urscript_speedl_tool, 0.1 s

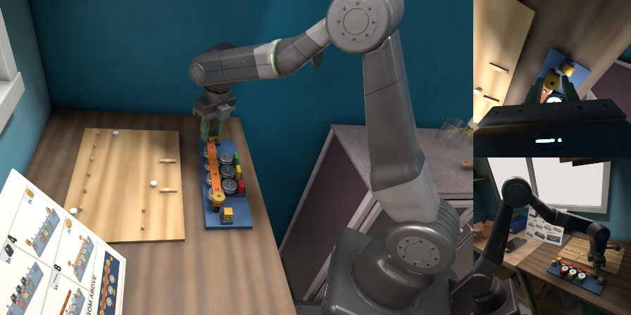R 25 584 778, 0 100 0, 74 0 67, 37. Base. Camera 1509, 11 64 76, 99 -17 0

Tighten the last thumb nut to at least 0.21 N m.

speedl(in_tool([0.000, 0.000, 0.000, -0.01, -0.01, -0.04]), a=5)
rq_move(253)
set_base([0.000, 0.000, 0.00])
